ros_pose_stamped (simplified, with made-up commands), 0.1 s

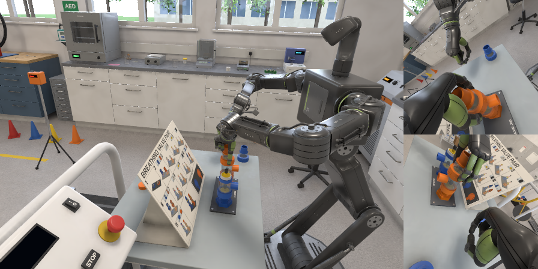R 424 -138 109, 1 0 -100, 77 64 0, 0, tips 18 39 104, 20 55 107, 7 46 60, -10 44 54, -22 43 49. L 454 50 144, 0 1 -100, 0 100 1, 50, tips 16 -14 125, 24 -79 126, 6 -79 125, -10 -41 57, -22 -41 52. Base. Camera 648 983 692, -8 -90 -43, -100 8 3
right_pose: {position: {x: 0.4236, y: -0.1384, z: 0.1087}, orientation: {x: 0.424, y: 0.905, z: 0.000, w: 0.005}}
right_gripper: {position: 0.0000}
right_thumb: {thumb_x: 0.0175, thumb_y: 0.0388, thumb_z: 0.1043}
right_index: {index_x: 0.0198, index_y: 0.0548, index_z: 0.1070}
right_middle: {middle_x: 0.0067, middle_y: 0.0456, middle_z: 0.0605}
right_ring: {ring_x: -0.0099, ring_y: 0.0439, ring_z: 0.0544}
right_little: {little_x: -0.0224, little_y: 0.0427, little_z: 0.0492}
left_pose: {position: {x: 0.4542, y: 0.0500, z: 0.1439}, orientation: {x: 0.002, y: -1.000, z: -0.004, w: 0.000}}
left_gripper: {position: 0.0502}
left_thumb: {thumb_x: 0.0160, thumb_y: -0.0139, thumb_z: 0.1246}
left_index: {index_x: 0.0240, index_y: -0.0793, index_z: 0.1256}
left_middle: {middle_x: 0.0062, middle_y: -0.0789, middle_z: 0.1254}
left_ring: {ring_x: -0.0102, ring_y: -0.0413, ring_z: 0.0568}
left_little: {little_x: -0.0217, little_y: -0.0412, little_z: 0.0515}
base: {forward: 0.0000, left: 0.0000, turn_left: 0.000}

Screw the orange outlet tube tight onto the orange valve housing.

right_pose: {position: {x: 0.4238, y: -0.1383, z: 0.1094}, orientation: {x: 0.424, y: 0.906, z: 0.001, w: 0.005}}
right_gripper: {position: 0.0005}
right_thumb: {thumb_x: 0.0195, thumb_y: 0.0508, thumb_z: 0.0963}
right_index: {index_x: 0.0228, index_y: 0.0428, index_z: 0.0990}
right_middle: {middle_x: 0.0067, middle_y: 0.0446, middle_z: 0.0664}
right_ring: {ring_x: -0.0100, ring_y: 0.0420, ring_z: 0.0575}
right_little: {little_x: -0.0214, little_y: 0.0407, little_z: 0.0532}
left_pose: {position: {x: 0.4546, y: 0.0506, z: 0.1429}, orientation: {x: -0.206, y: -0.979, z: -0.004, w: 0.000}}
left_gripper: {position: 0.0352}
left_thumb: {thumb_x: 0.0165, thumb_y: -0.0352, thumb_z: 0.1215}
left_index: {index_x: 0.0228, index_y: -0.0683, index_z: 0.1243}
left_middle: {middle_x: 0.0061, middle_y: -0.0679, middle_z: 0.1232}
left_ring: {ring_x: -0.0105, ring_y: -0.0414, ring_z: 0.0569}
left_little: {little_x: -0.0215, little_y: -0.0418, little_z: 0.0508}
base: {forward: 0.0001, left: 0.0000, turn_left: 0.000}
